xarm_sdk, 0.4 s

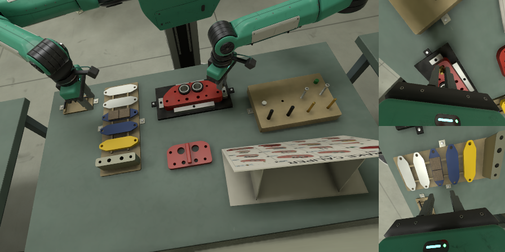R 408 -419 953, 0 0 -100, 99 -12 0, 41. L 452 43 897, 0 0 -100, 63 -78 0, 14. Base. Camera 918 -126 1541, -46 2 -89, 25 96 -11
right.set_servo_cartesian([408.3, -418.9, 953.5, 179.9, 0.0, 83.1])
right.set_gripper_position(318)
left.set_servo_cartesian([451.6, 43.5, 896.6, -179.7, 0.1, 38.8])
left.set_gripper_position(112)
base.move(0.0, 0.0, 0.0)

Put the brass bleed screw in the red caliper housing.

right.set_servo_cartesian([408.5, -418.9, 953.5, 179.9, 0.0, 83.1])
left.set_servo_cartesian([445.4, 33.1, 884.8, -179.6, 0.1, 50.9])
left.set_gripper_position(0)
base.move(0.0, 0.1, 0.0)
